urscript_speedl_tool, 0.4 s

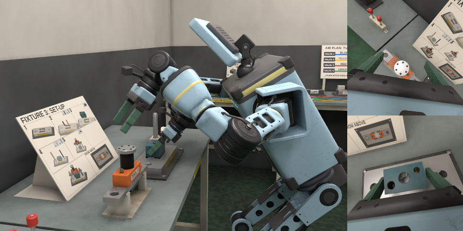R -80 424 1315, -66 73 15, 22 -1 98, 105. L -155 236 965, -59 78 -19, -32 -1 95, 110. Base. Camera 490, 0 22 98, 100 1 0

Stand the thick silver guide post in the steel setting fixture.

speedl(in_tool([0.024, 0.015, -0.082, 0.00, 0.00, 0.00]), a=5) # right
rq_move(12) # right
speedl(in_tool([0.000, 0.000, 0.000, 0.00, 0.00, 0.00]), a=5) # left
rq_move(0) # left
set_base([0.000, 0.000, 0.000])
